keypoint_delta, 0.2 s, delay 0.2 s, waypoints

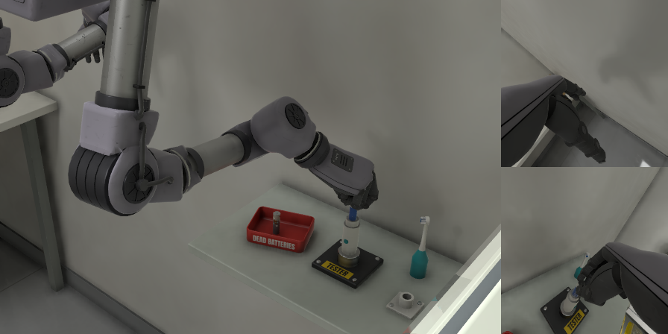R 192 665 997, 18 95 25, 96 -11 -25, 5, tips 15 35 124, 21 57 126, 5 53 125, -12 42 56, -28 40 51. L -337 622 1495, 2 100 4, 40 3 -92, 96, tips 15 12 123, 26 -105 124, 5 -106 125, -16 -106 122, -40 -102 103. Base. Camera 818, 0 52 86, 100 -1 0

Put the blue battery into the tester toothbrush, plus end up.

R502504504502502494493503497t503523490i499484493m500489494r500500500l500500501 L500500500500500499500500499 B500500500
